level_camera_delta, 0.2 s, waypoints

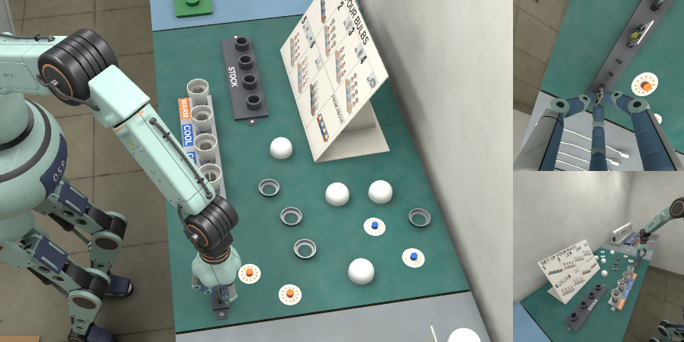R -102 1218 650, -1 100 0, 99 1 15, 11, tips 0 -13 147, 12 7 147, -12 7 147. Base. Camera 1265, -2 78 62, 100 2 0

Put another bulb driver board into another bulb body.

R500500500500500500492t500503500i497499500m503498500
